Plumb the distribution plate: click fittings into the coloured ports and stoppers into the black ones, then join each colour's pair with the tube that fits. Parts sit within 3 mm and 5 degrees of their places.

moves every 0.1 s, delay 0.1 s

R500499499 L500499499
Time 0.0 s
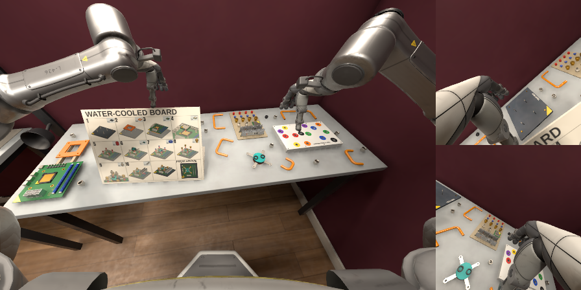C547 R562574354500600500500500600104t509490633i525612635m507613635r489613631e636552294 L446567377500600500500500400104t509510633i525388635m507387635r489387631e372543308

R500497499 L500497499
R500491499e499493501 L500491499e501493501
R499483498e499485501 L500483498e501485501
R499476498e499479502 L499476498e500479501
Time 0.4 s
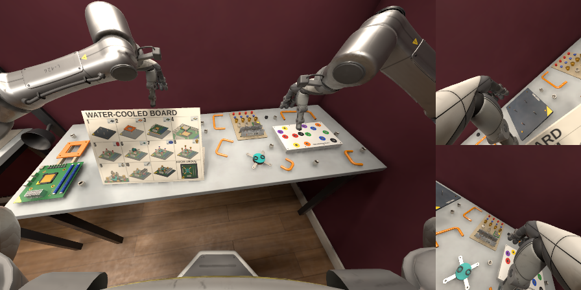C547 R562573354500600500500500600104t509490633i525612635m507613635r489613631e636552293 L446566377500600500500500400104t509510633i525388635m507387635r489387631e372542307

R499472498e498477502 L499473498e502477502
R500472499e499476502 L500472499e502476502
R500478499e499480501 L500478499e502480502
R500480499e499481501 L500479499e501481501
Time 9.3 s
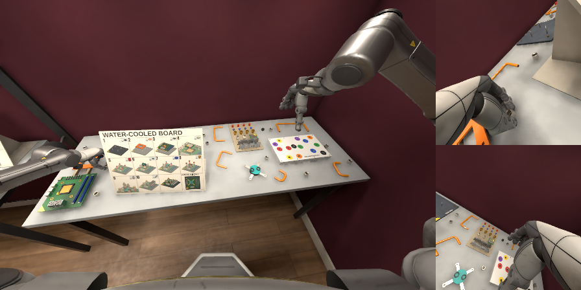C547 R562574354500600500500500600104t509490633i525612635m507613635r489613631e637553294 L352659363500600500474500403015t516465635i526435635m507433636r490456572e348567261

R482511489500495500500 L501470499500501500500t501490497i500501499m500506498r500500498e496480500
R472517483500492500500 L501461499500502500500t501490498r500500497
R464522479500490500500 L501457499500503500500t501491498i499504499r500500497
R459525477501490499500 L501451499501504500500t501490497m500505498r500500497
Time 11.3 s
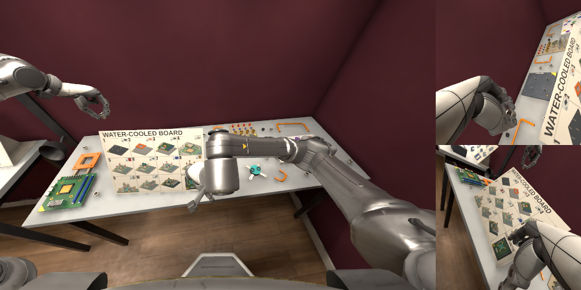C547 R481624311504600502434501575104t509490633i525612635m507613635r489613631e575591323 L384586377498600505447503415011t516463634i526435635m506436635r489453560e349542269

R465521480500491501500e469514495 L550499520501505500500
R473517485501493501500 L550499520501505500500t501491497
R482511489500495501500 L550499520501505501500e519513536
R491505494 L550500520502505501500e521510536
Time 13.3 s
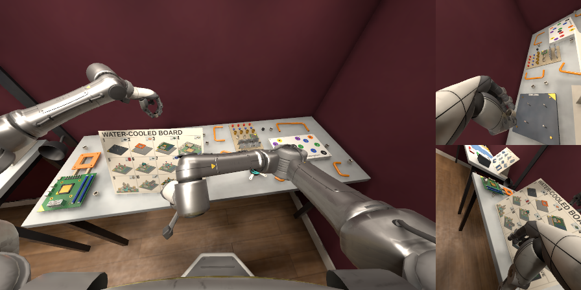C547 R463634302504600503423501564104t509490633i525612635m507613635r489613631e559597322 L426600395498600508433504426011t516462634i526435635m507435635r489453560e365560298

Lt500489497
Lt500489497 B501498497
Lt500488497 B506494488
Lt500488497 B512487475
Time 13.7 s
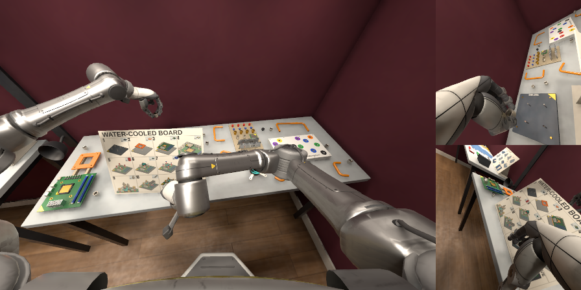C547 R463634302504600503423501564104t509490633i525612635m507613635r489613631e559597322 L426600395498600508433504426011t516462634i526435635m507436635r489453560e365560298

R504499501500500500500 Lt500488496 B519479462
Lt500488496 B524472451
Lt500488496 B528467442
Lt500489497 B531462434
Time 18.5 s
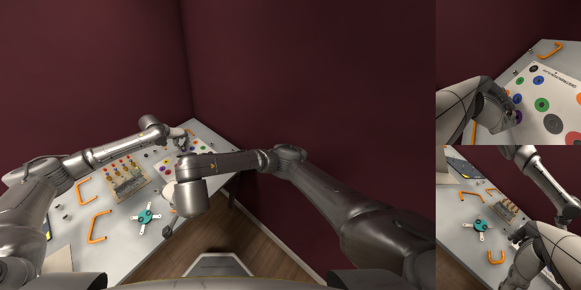C547 R463634302504600503423501564104t509490633i525612635m507613635r489613631e558597322 L451649387498600504423501436011t516462635i525435635m506436635r489453560e379589301

L501504499t498491497i499504499
L501503499t498492497m500505498
L501502499t498492497
L501501499t498492497m500504498
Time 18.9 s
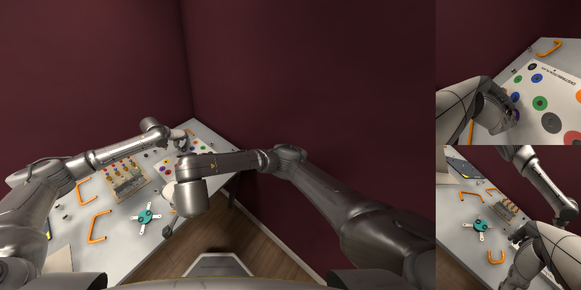C547 R463634302504600503423501564104t509490633i525612635m507613635r489613631e558597322 L451652387498600504423501436011t516463634i525435635m506436635r489453560e379590301

Lt498492497i500503499
Lt498491498
Lt498492498
Lt498492498
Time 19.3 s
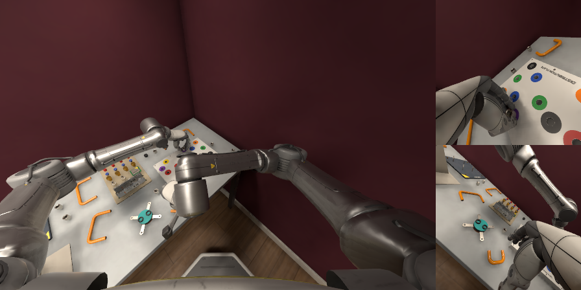C547 R463634302504600503423501564104t509490633i525612635m507613635r489613631e558597322 L451653387498600504423501436011t516463634i526435635m506436635r489453560e379591301

Lt499494498i499502499m500503499
L501499499500498500500t500498500i500501500m500501500
L501499499501496500500t500501500i500499500m500499500e501501500
hold
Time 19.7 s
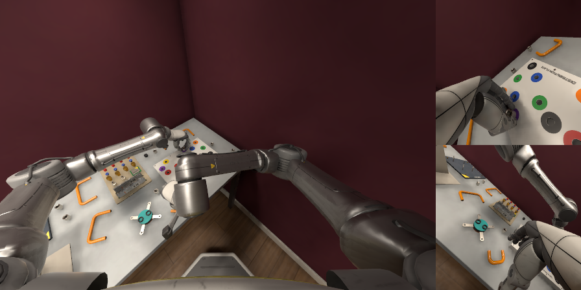C547 R463634302504600503423501564104t509490633i525612635m507613635r489613631e558597322 L451653387498600504424501435012t516463634i526435635m506435635r489453560e380591301

L500499499500499500500t500501500i500499500m500499500
L500499499t500501500i500499500m500499500
Lt499504500i500496500m500497500
L501497499t499508500i500492500m500494500r500502504
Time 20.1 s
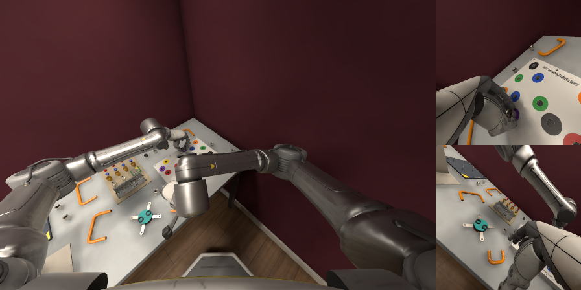C547 R463634302504600503423501564104t509490633i525612635m507613635r489613631e558597322 L451653387498600504426502433015t516465634i526433635m506434635r489453560e379591300

L501495499t499508499i500494500r500501505
L501490499498502499500t499504499i500498500m500496500r500501506
L500486498495504499500t500501500r500501506
L496487495494503502500
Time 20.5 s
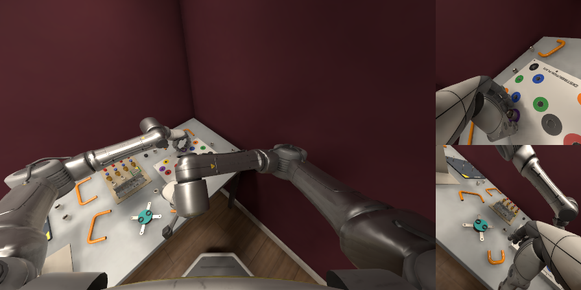C547 R463634302504600503423501564104t509490633i525612635m507613635r489613631e558597322 L451651387499600503425501434029t515473634i526427635m506428635r489454565e379589301

L492491492494501505500r500502504
L493496492
L495500494
L498505496
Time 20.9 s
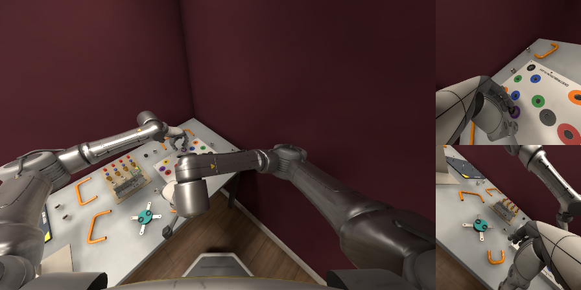C547 R463634302504600503423501564104t509490633i525612635m507613635r489613631e558597322 L448648384495600496423493436029t515472634i526427635m506427635r489457571e377584302

L501508499
L502511499
L500514499i500498501
L499514498i500496502m501497502
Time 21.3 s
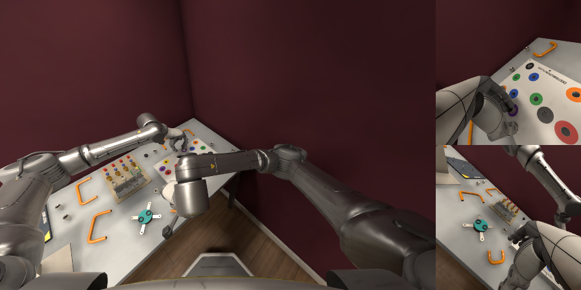C547 R463634302504600503423501564104t509490633i525612635m507613635r489613631e558597322 L448649385496600496423494436027t515472634i526430634m506429634r489457571e377585303

Li500494503m501495503
L498512498498500502500i500493503m501495503
Li500492503m501494503
L498513497i501491503m501493503
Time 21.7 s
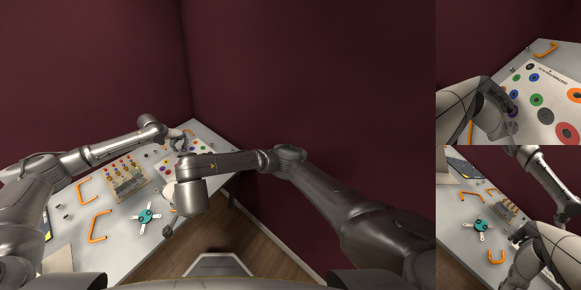C547 R463634302504600503423501564104t509490633i525612635m507613635r489613631e558597323 L448650386496600497423495436025t515472634i525432634m507430634r489457571e377586303

R501497500 L498510497i501490503
R500487500 L499501498i501489503m500492503
R500475500 L503490498499498502500t500501500i500487502m500491502
R501465500e492469516 L514479500499493500500
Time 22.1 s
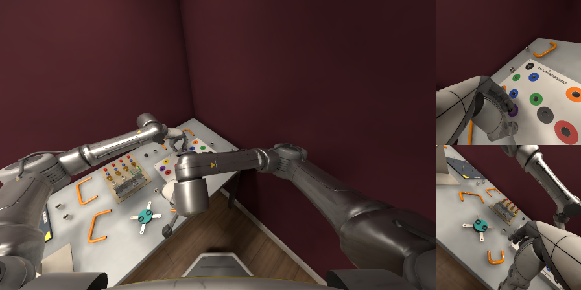C547 R463630302504600503423501564104t509490633i525612635m507613635r489613631e557594324 L448649385495600496423494436031t515472634i526426636m507425636r489457571e377585303

R502458498501500501500e491462518 L524473500500487498500i500500499m500500499
R502453497e491466515 L533481499500484496500i500506499m500504499
R502452497501499501500e491467512 L538493500500482496500i500506499m500504499
R501450499501499501500e494454515 L540499501500482496500
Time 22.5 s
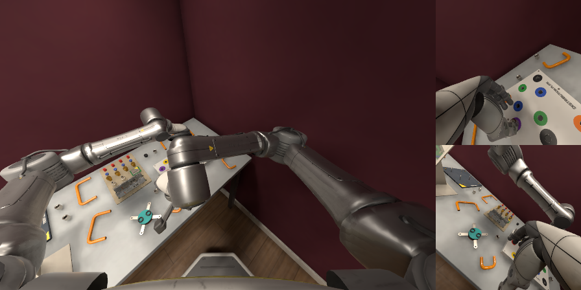C547 R463615302503600504423500564104t509490633i525612635m507613635r489613631e554582329 L457641384499600495435496424035t515473634i526422636m507423636r489457571e380586304

R501450500501499501500e495453513 L540500501501482496500
R502451499501499501500e496457509 L540500501501481496500
R505454498e503453509 L539500501500482496500
R515462497501500501500e512461506 L540499500500482496500
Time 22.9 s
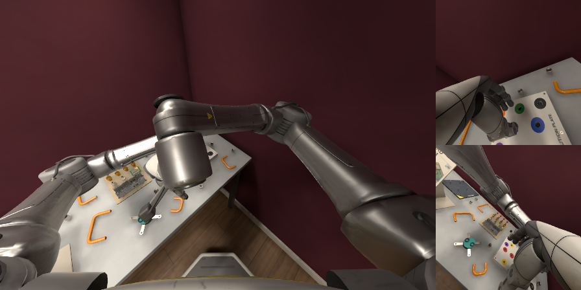C547 R463593301501600505422497563104t509490633i525612635m507613635r489613631e550563334 L474641385507600496458499409032t515473634i526425636m507425636r489457571e392597307

R523473497 L540499500501482496500
R524482498500500501500 L541500501501482496500
R518489499e522488502 L540500501501482496500
R509495499 L540499500501482496500
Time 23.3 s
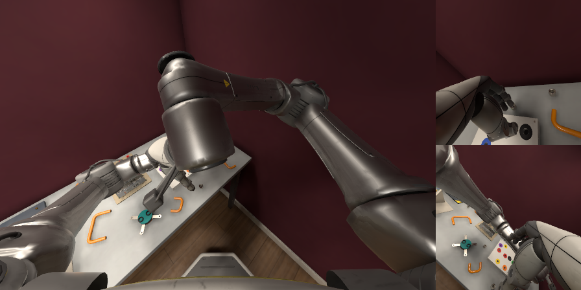C547 R471581301499600506422495562104t509490633i525612635m507613635r489613631e556551336 L491641386514599498484501401032t515473634i526425636m507425636r489457571e408606310

L539499500500482496500e545510506
L539500500500482496500e547507506
R500499499501500500500 L537502501501482496500e546506503
L532509500501483496500
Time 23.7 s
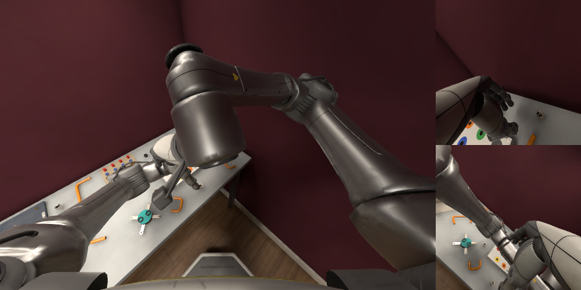C547 R473579301500600506422496562104t509490633i525612635m507613635r489613631e558548336 L510641387521598504515501401032t515473634i526425636m507425636r489457571e432611312

L525516499500485497500
L514519499500490498500
L505517499501495499500
L500510499
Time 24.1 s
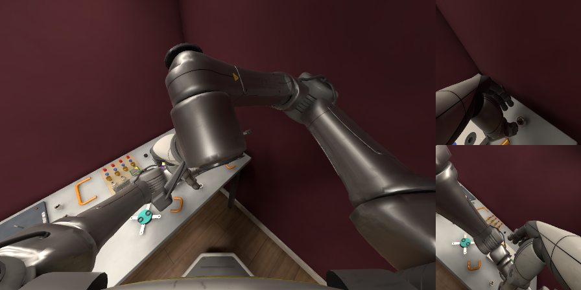C547 R473579301499600507422495562104t509490633i525612635m507613635r489613631e557548336 L518647387524597508532500405032t515473634i526425636m507425636r489457571e442614310

hold
hold
hold
L502503499
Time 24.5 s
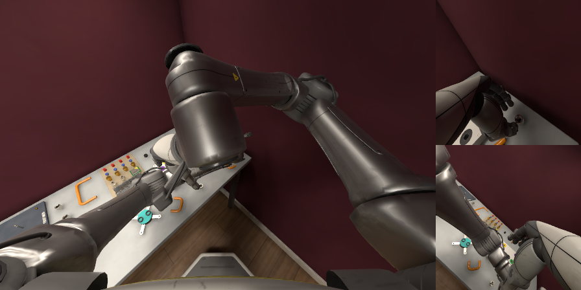C547 R473579301499600507422495562104t509490633i525612635m507613635r489613631e558548336 L519649387524597509534500406032t515473634i526425636m507425636r489457571e443615309

L504507499
L505511499
L504512500t500499500i500502500m500503500
L503512500t501496500i500506500m500506500
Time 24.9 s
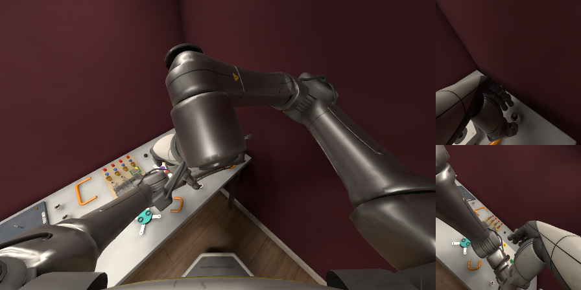C547 R473579301499600507422495562104t509490633i525612635m507613635r489613631e558548336 L521654387524597509534500406032t515473634i526426636m507426636r489457571e445616308

L502510500m500506500
L502507500t501496500i500506500m500506500
L502503499t501496500i500506500m500506500
L501501499t501496500i500506500m500506500
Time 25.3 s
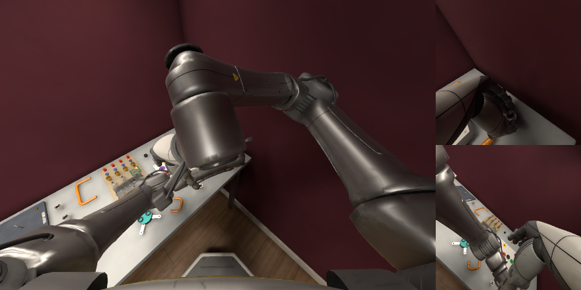C547 R473579301499600507422495562104t509490633i525612635m507613635r489613631e558548336 L522658388524597509534500406019t515468634i526433636m507434636r489457571e446616307

Lt501496500i500506499m500506499
Lt500501500i500506500m500501499
Lt500498500i500501500m500502499
Lt501492498i499502499m499504499r500500499
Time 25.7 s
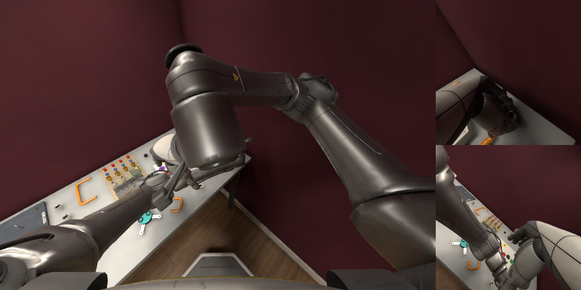C547 R473579301499600507422495562104t509490633i525612635m507613635r489613631e558548336 L522658388524597509534500406015t515468635i526438636m507436635r489457571e446616307

Lt501487496i499503498m499506498r500500497
L499500499t501488497i499505498e498497503
Lt501488497i499506498m500507497r500500497
L499500499t501489497r500500497
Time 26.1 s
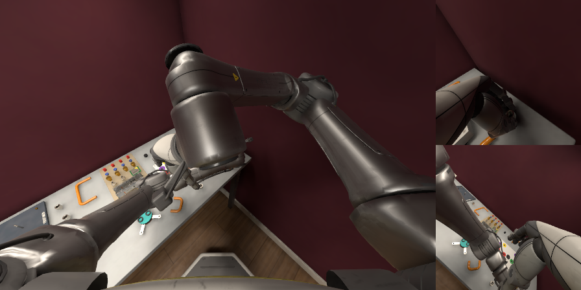C547 R473579301499600507422495562104t509490633i525612635m507613635r489613631e558548336 L522658388524597509534500406012t516466634i526438635m507437636r489457568e445616308

Lt501488497r500500497
Lt501487496i499506498r500499497
Lt501487496r500499497
L499494498t501487496r500499497
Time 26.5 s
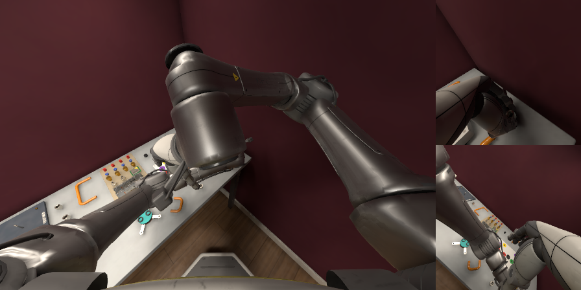C547 R473579301499600507422495562104t509490633i525612635m507613635r489613631e558548336 L522658388524597509534500406012t516466634i526438635m507437636r489456564e445616308

L498485497t501487496r500499497
L496472496500502500500t501487497m499508497
L492460496500504500500t501487497r500499499
L483461497500507500500t501487497r500498499e477490510
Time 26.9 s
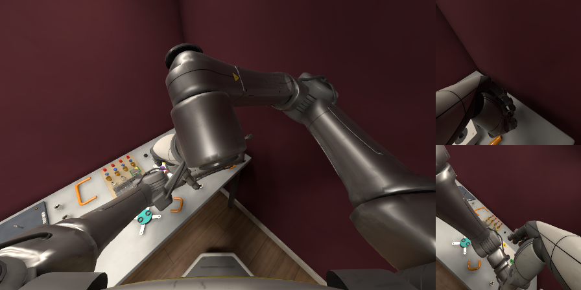C547 R473579301499600507422495562104t509490633i525612635m507613635r489613631e558548336 L520650387524597508532500405012t516466634i526438635m506437636r489455561e444615308

L470472500500509500500t501487496e465491507
L459485503500510500500t501487496e457494501
L453495505500510500500t501487496e453495496
L450500506499510500500t500487496i498507498
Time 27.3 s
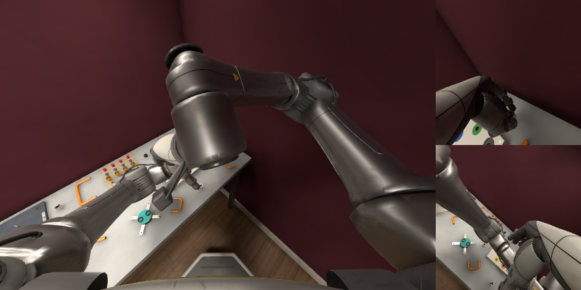C547 R473579301499600507422495562104t509490633i525612635m507613635r489613631e558548336 L506640387525597506519501402012t516466634i526438635m506437636r489453560e430612310

L449502506499510500500t500487496
L453501506500510500500t500487496
L457502505500509500500t500487496
L467505504500506500500t500487496m500507497e471492493
